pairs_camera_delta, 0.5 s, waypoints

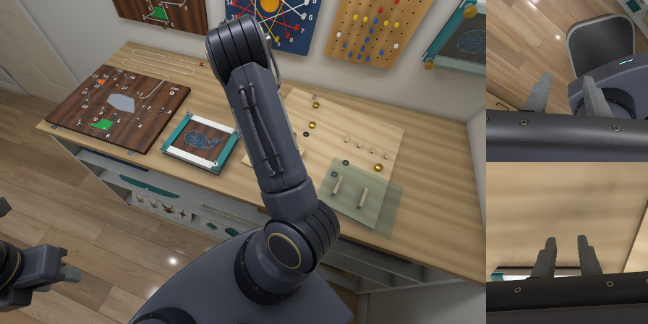R -27 -242 846, 1 49 87, 94 28 -17, 26. L -327 211 420, 0 53 85, 96 -24 15, 40. Base. Head -36 58. Camera 690, 0 -53 -85

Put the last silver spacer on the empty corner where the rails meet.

R: position x=+196 y=-39 z=+24 rotation rx=+3.1 ry=+1.4 rz=+0.5 | L: position x=+0 y=+0 z=+0 | base forward=+0 left=+0 turn_left=+0.0 | head pan=+0.1 tilt=-0.1
